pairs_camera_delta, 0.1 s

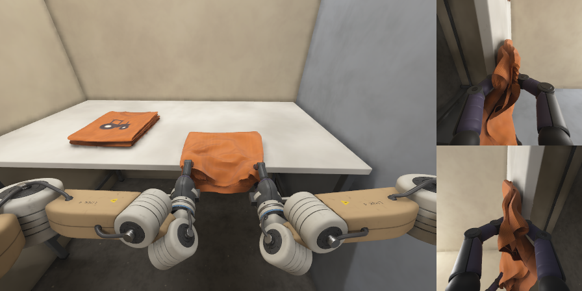R 116 75 502, -1 -46 89, 0 89 46, 2, tips 0 -9 144, 0 10 145. L -83 69 507, -1 -46 89, 0 -89 -46, 3, tips 0 10 144, 0 -10 145. Base. Head 0 31. Camera 1161, 0 -85 -53

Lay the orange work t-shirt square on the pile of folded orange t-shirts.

R: position x=-1 y=-20 z=-7 rotation rx=-4.1 ry=-0.1 rz=-0.1 grip=-2 thumb thumb_x=+0 thumb_y=+29 thumb_z=-19 index index_x=+0 index_y=-42 index_z=-32 | L: position x=+1 y=-20 z=-7 rotation rx=-3.7 ry=+0.1 rz=+0.0 grip=-3 thumb thumb_x=+0 thumb_y=-30 thumb_z=-20 index index_x=+0 index_y=+44 index_z=-34 | base forward=+0 left=+0 turn_left=+0.0 | head pan=+0.0 tilt=+0.1
